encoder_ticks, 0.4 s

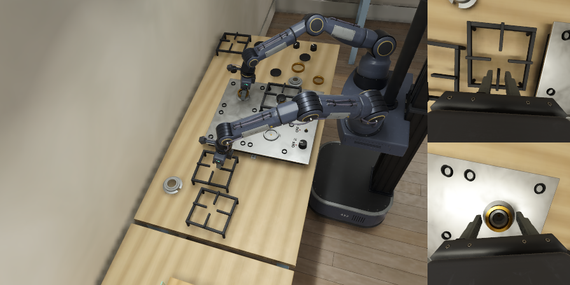R joints -22 75 12 42 -36 64 23, 649 82 897, 20 6 -98, 29 -96 0, 74. L joints 30 51 1 44 -13 64 -26, 607 537 921, 21 1 -98, 3 -100 0, 26. Torso joints 520. Base. Camera 201 1274 2180, 30 -53 -80, -93 -35 -12
1796,2898,2186,2531,1644,2776,2305,74,2393,2634,2057,2550,1899,2775,1747,26,520,0,0,2048

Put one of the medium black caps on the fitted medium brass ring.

1830,2781,2181,2685,1647,2739,2310,77,2393,2633,2057,2551,1899,2775,1747,26,520,0,0,2048
